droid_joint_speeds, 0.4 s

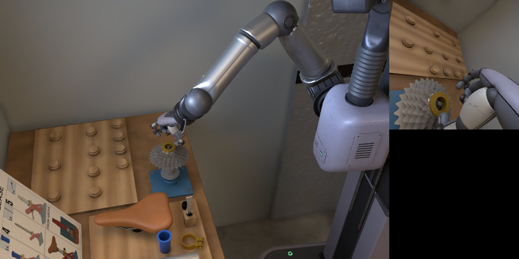R joints 149 1 25 99 -64 -52 101, 538 -84 174, 0 -1 -100, 76 -65 0, 32, tips 13 9 92, 13 70 93, 5 37 62, -8 33 55. Torso joints 700. Base. Camera 563 873 1044, -8 -75 -65, -99 11 -1

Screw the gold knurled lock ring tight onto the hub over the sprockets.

[-0.19, 1.00, 0.28, 0.15, -0.22, 0.59, -2.11, 0.69, 0.000, 0.021, -0.004, 0.003, -0.014, -0.003, 0.000, 0.001, -0.005, 0.000, 0.000, -0.003, 0.000, 0.000, 0.000, 0.000]
